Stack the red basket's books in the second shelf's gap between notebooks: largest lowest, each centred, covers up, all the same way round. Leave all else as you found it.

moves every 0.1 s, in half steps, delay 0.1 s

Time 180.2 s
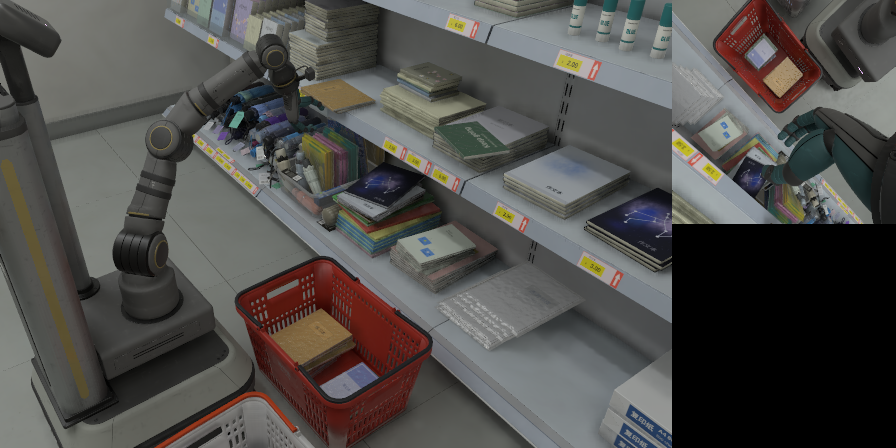C534 R489659605568550553460587470040t513513604i518565605m503566605e405659570

hold
hold
hold
R500528481508520505500t499495500i500505500m501505500
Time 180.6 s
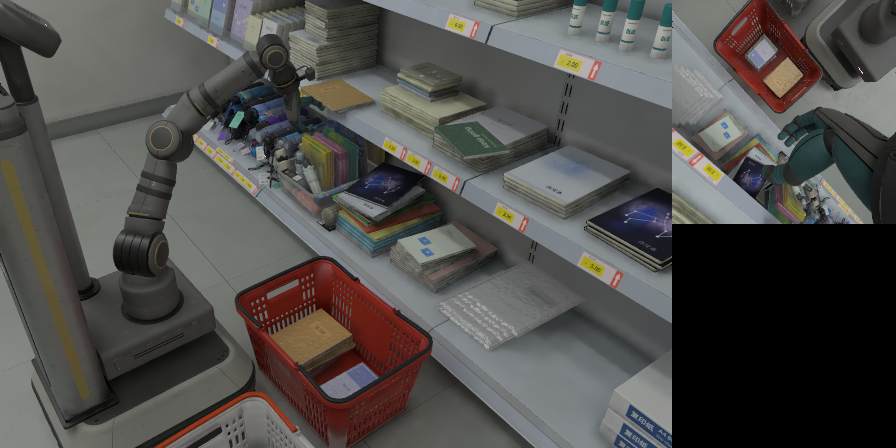C534 R488659605568550553460587470040t513513604i518565605m503566605e405659570

R500558462515538510500t499490500i500510500m501510500
R499586447522554514500t500485500i500515500m500515500
R498596440524562515500t500483500i500517500m500517500
R499602435524566518500t500485499m500515500
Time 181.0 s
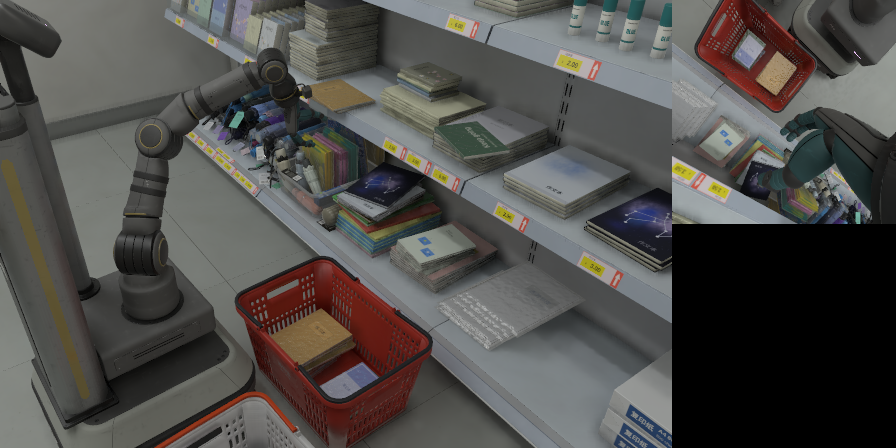C534 R489670598577550541450586489070t513498605i518582606m503581605e396658572

R498604432526570519500i500508499m500509500
R498606432528572520500
R500608433528572520500
R501608432528572520500
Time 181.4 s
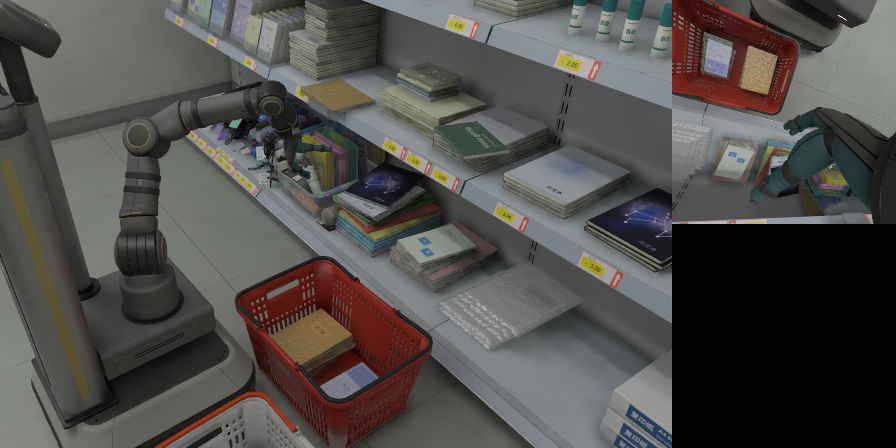C534 R489689586583555515444578526081t512490603i518588605m504590605e390660576

R502608430528572520500
R502606430526572519500
R504606431526570519500
R504606431526570519500
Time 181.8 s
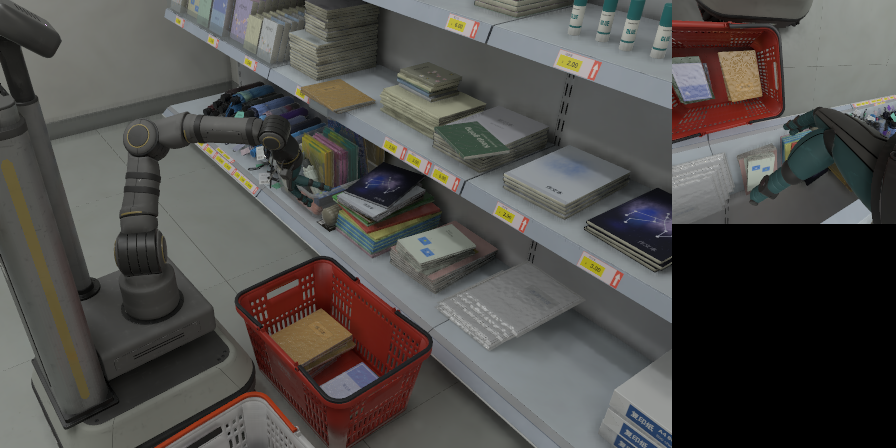C534 R489704575579561494451568554081t512490603i518588605m504590605e390663579

R504606431529570518500
R504606431529572518500
R504606431529572518500
R505606429528572520500
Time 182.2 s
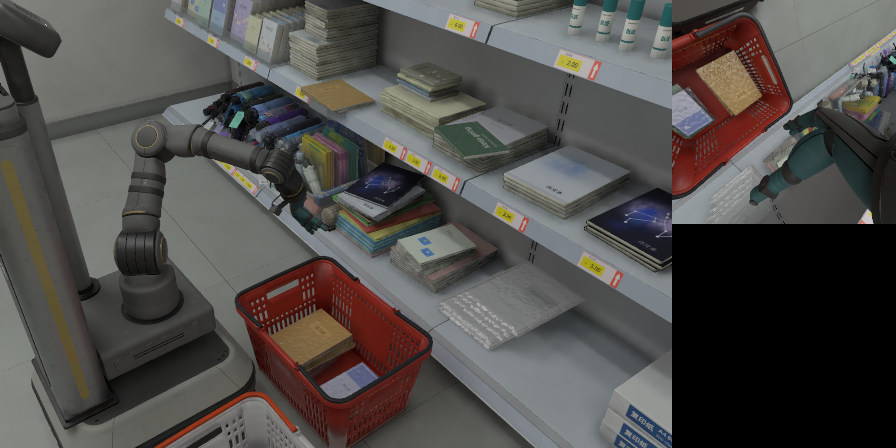C534 R490723563564573474474551582081t512490603i518588605m504590605e395664580

R505606429526570519500
R506606428526570519500
R506606428527570517500e574522495
R506606428529572518500
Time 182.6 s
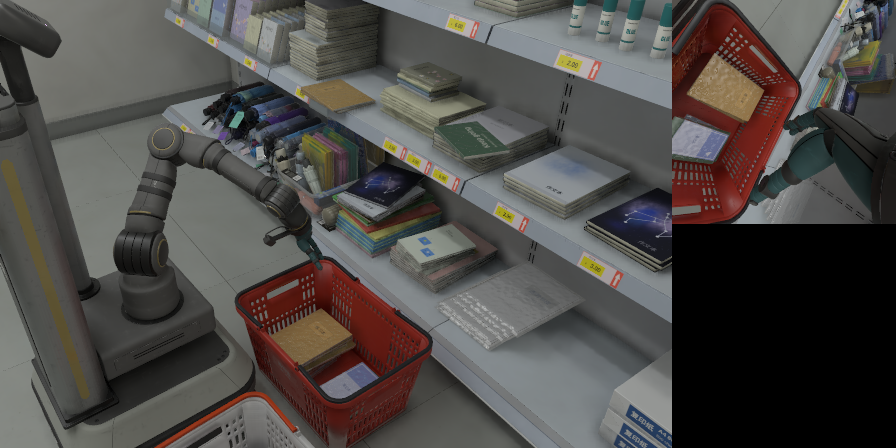C534 R490741551544583465504537593081t512490603i518588605m504590605e405667580

R506604428529572518500
R505602429527570517500
R507600431527566517500
R505598432525564516500
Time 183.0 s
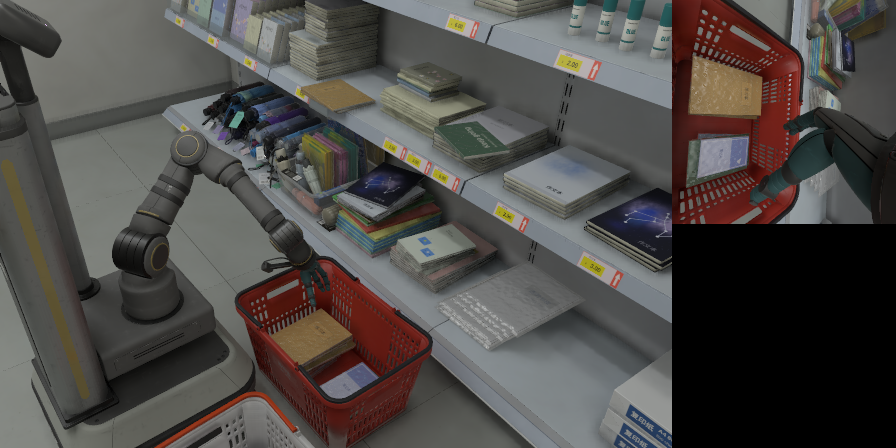C534 R490757540521591466536525590081t512490603i518588605m504590605e419671578

R506592435524560515500e583548470
R504566453517544511500
R501538472510526506500
hold
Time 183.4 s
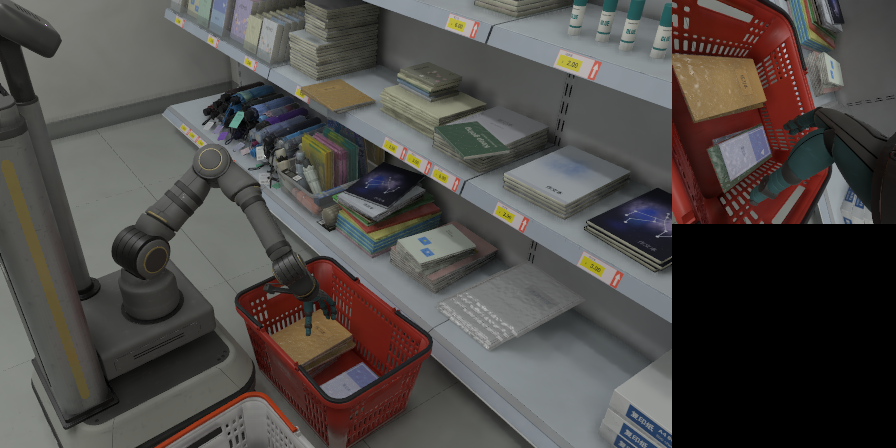C534 R490768533508595471555520581081t512490603i518588605m504590605e429678574

hold
hold
hold
R505522510503504499500
R510548521508508498500
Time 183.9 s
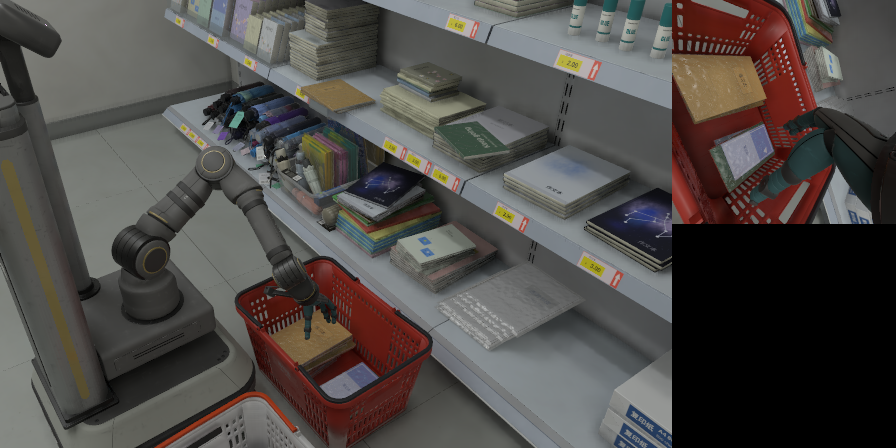C534 R491768533508595471556520581081t512490603i518588605m504590605e430678574

R516580534514516497500
R520602543517520496500e535556501
R521620552519524496500e538572503
R522630555522526495500e539580502
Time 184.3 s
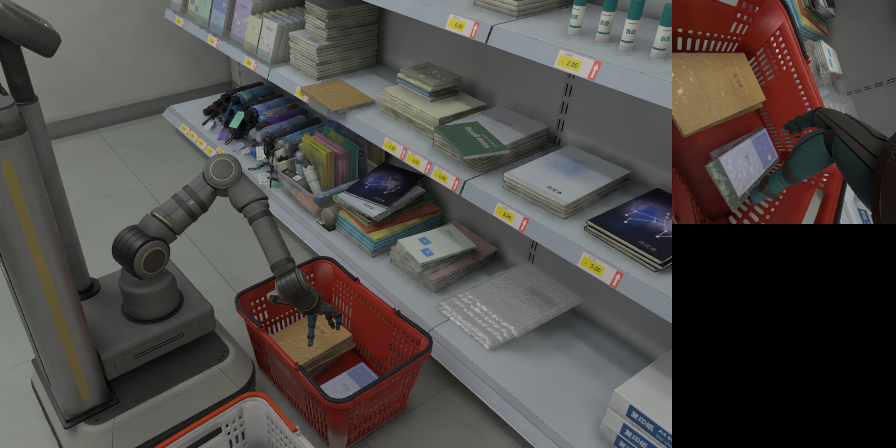C534 R493783539507597478564513576081t512490603i518588605m504590605e435686574

R522632555522526495500e537584498
R521628552522526495500e534588496
R517612547519522496500
R516592539515518495500
